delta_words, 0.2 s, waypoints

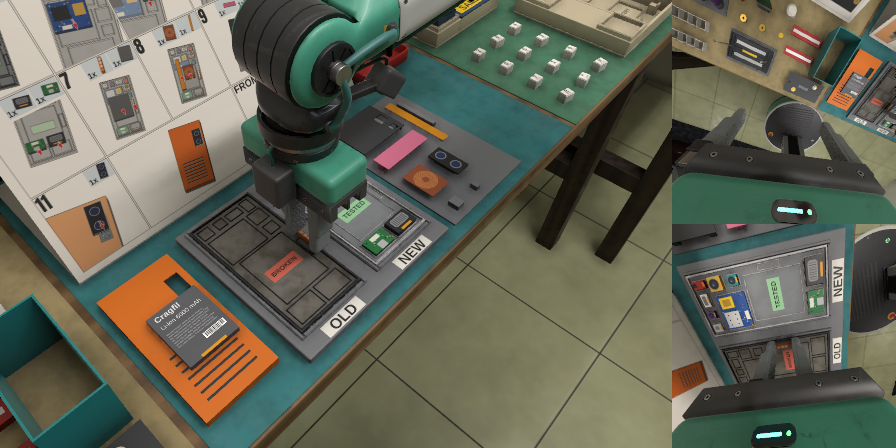R -26 429 352, 1 100 0, 72 -1 -69, 23. L -195 233 47, 0 100 0, 49 0 87, 110. Camera 467, 1 77 64, 100 -1 0

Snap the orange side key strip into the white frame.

R right 19 up 5 away 21 tipaway 0 close 3 L right 0 tipaway 0
